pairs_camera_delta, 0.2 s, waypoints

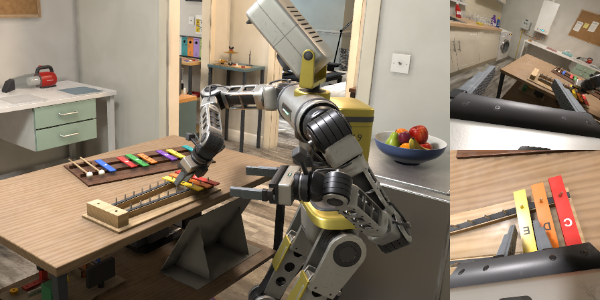R -146 104 1726, -52 62 59, 62 -21 76, 32. L 43 70 1157, -94 -6 33, 33 -34 88, 110. Base. Camera 1492, 4 -96 -29

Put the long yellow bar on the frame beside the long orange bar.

R: position x=+1 y=-7 z=-1 rotation rx=+0.1 ry=+0.1 rz=-0.1 grip=+7 | L: position x=+0 y=+0 z=+0 | base forward=+0 left=+0 turn_left=+0.0
